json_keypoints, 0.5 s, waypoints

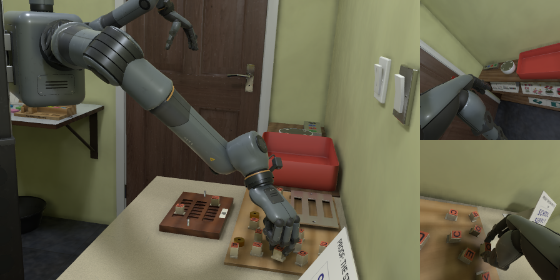R 357 -707 45, 0 -1 -100, 2 -100 1, 5, tips 16 31 123, 25 61 125, 6 44 66, -13 41 58. L 588 147 414, 0 0 -100, -100 0 0, 96, tips 17 13 122, 29 -106 123, 6 -107 125, -18 -107 121. Camera -250 -1318 506, 54 80 -26, 83 -55 5
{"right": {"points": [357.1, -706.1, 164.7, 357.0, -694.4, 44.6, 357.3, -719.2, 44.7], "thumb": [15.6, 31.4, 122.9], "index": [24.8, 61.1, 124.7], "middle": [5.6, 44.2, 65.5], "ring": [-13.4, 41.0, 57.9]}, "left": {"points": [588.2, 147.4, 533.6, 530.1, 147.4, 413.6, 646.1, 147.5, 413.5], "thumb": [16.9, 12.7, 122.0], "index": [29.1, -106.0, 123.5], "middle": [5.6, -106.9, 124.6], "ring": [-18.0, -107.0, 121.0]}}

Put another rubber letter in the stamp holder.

{"right": {"points": [362.2, -661.5, 194.7, 362.1, -652.5, 74.6, 362.3, -672.5, 74.7], "thumb": [18.8, 45.5, 118.7], "index": [23.8, 47.2, 119.5], "middle": [5.6, 45.2, 63.5], "ring": [-13.2, 41.2, 57.7]}, "left": {"points": [587.9, 147.3, 533.8, 529.8, 147.4, 413.9, 645.8, 147.3, 413.7]}}
